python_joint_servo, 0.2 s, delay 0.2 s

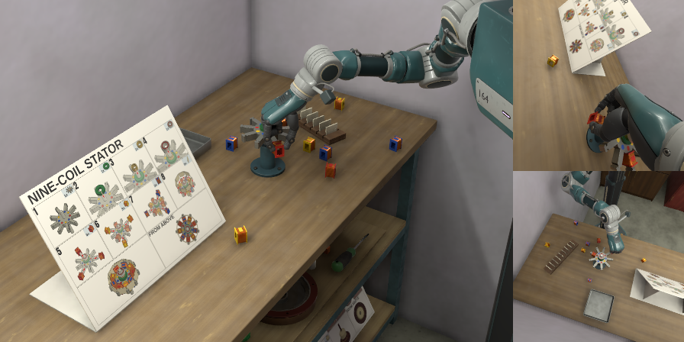R joints -24 43 23 123 40 -68 12, 395 -379 924, 0 -4 -100, 100 -7 0, 10, tips 15 29 124, 16 62 125, 7 45 63, -10 42 56, -22 41 51. Torso joints 783. Base. Camera 895 1049 1858, -25 -80 -55, -95 30 -1
arm.servo_j([-0.426, 0.757, 0.400, 2.141, 0.698, -1.190, 0.203])
arm.gripper.move(0.010)
arm.move_thumb(0.015, 0.029, 0.124)
arm.move_index(0.016, 0.062, 0.125)
arm.move_middle(0.007, 0.045, 0.063)
arm.move_ring(-0.010, 0.042, 0.056)
arm.move_little(-0.022, 0.041, 0.051)
torso.move(0.783)
base.move(0.000, 0.000, 0.000)

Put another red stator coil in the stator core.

arm.servo_j([-0.436, 0.758, 0.420, 2.127, 0.709, -1.178, 0.191])
arm.gripper.move(0.000)
arm.move_thumb(0.016, 0.042, 0.120)
arm.move_index(0.018, 0.050, 0.121)
arm.move_middle(0.007, 0.045, 0.062)
